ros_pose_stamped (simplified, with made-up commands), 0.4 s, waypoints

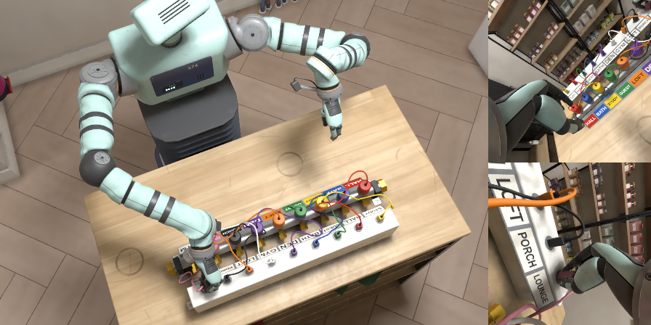R 679 -148 123, 18 -42 -89, 97 24 8, 3, tips 8 27 104, 15 48 105, 5 38 53. L 441 310 278, 0 0 -100, -100 0 0, 19, tips 13 -17 104, 13 -62 105, 5 -36 62. Base. Camera 974 -88 1572, -38 11 -92, 37 93 -4
right_pose: {position: {x: 0.6791, y: -0.1481, z: 0.1232}, orientation: {x: 0.607, y: 0.759, z: -0.114, w: 0.208}}
right_gripper: {position: 0.0031}
right_thumb: {thumb_x: 0.0079, thumb_y: 0.0271, thumb_z: 0.1037}
right_index: {index_x: 0.0149, index_y: 0.0480, index_z: 0.1049}
right_middle: {middle_x: 0.0055, middle_y: 0.0375, middle_z: 0.0528}
left_pose: {position: {x: 0.4413, y: 0.3096, z: 0.2782}, orientation: {x: -0.706, y: 0.708, z: 0.000, w: 0.000}}
left_gripper: {position: 0.0193}
left_thumb: {thumb_x: 0.0127, thumb_y: -0.0172, thumb_z: 0.1041}
left_index: {index_x: 0.0125, index_y: -0.0618, index_z: 0.1050}
left_middle: {middle_x: 0.0051, middle_y: -0.0365, middle_z: 0.0624}
base: {forward: 0.0000, left: 0.0000, turn_left: 0.000}

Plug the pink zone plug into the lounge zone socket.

right_pose: {position: {x: 0.6810, y: -0.1498, z: 0.1268}, orientation: {x: 0.602, y: 0.764, z: -0.136, w: 0.189}}
right_gripper: {position: 0.0000}
right_thumb: {thumb_x: 0.0147, thumb_y: 0.0470, thumb_z: 0.0968}
right_index: {index_x: 0.0168, index_y: 0.0289, index_z: 0.0963}
right_middle: {middle_x: 0.0055, middle_y: 0.0372, middle_z: 0.0530}
left_pose: {position: {x: 0.4437, y: 0.3090, z: 0.2776}, orientation: {x: -0.706, y: 0.708, z: 0.001, w: 0.000}}
left_gripper: {position: 0.0195}
left_thumb: {thumb_x: 0.0128, thumb_y: -0.0173, thumb_z: 0.1041}
left_index: {index_x: 0.0123, index_y: -0.0616, index_z: 0.1048}
left_middle: {middle_x: 0.0056, middle_y: -0.0369, middle_z: 0.0627}
base: {forward: 0.0000, left: 0.0001, turn_left: 0.000}
